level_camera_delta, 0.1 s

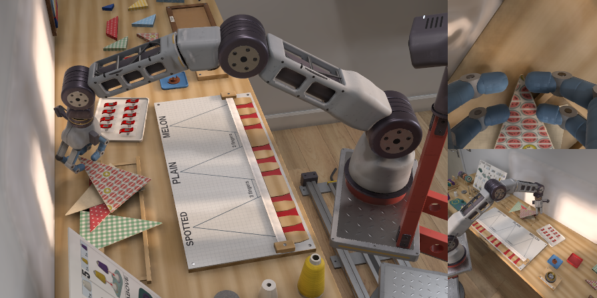R -353 1027 1124, -13 99 10, 61 0 79, 14, tips 18 -20 128, 18 10 127, -18 21 130, -18 -21 131. Base. Camera 1074, 0 66 75, 100 -1 0

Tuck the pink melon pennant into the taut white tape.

R500488500492500490507t500497501i500503502m500495498r500505498 B500500500
